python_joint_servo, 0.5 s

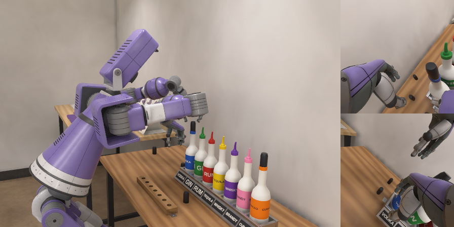R joints 129 10 -104 114 -124 80 -80, 453 91 195, -1 -1 -100, 98 17 -1, 52, tips 15 13 124, 24 80 126, 6 80 125, -10 40 66. L joints 113 45 -66 103 69 -78 33, 578 130 302, 0 0 -100, -93 38 0, 52, tips 15 -13 124, 23 -81 126, 6 -81 125, -10 -40 66. Torso joints 379. Base. Camera -275 -1292 703, 44 87 -22, 89 -45 2
right.servo_j([2.253, 0.175, -1.814, 1.983, -2.159, 1.392, -1.391])
right.gripper.move(0.052)
right.move_thumb(0.015, 0.013, 0.124)
right.move_index(0.024, 0.080, 0.126)
right.move_middle(0.006, 0.080, 0.125)
right.move_ring(-0.010, 0.040, 0.066)
left.servo_j([1.970, 0.786, -1.156, 1.801, 1.198, -1.367, 0.584])
left.gripper.move(0.052)
left.move_thumb(0.015, -0.013, 0.124)
left.move_index(0.023, -0.081, 0.126)
left.move_middle(0.006, -0.081, 0.125)
left.move_ring(-0.010, -0.040, 0.066)
torso.move(0.379)
base.move(0.000, 0.000, 0.000)

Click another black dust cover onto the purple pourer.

right.servo_j([2.073, 0.021, -1.914, 1.567, -2.284, 1.148, -1.558])
right.move_thumb(0.015, 0.014, 0.124)
left.gripper.move(0.053)
left.move_index(0.023, -0.080, 0.125)
left.move_ring(-0.010, -0.041, 0.066)
